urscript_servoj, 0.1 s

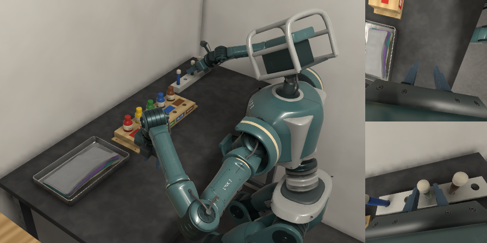R joints 99 64 -113 90 -123 35 49, 632 -408 58, 76 -4 -65, -4 -100 1, 36. L joints 118 97 -89 127 -70 99 -56, 307 361 171, 17 -20 -96, -98 1 -18, 38. Torso joints 295. Base. Camera -274 1147 1031, 42 -69 -58, -84 -54 4
servoj([1.7282, 1.1231, -1.9646, 1.5664, -2.1415, 0.6155, 0.8520]) # right
rq_move(171) # right
servoj([2.0566, 1.6866, -1.5547, 2.2224, -1.2267, 1.7347, -0.9792]) # left
rq_move(166) # left
set_torso([0.295])
set_base([0.000, 0.000, 0.0000])

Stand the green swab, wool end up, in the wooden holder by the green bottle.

servoj([1.7307, 1.1206, -1.9655, 1.5626, -2.1290, 0.6187, 0.8419]) # right
rq_move(175) # right
set_base([0.000, 0.000, 0.0002])
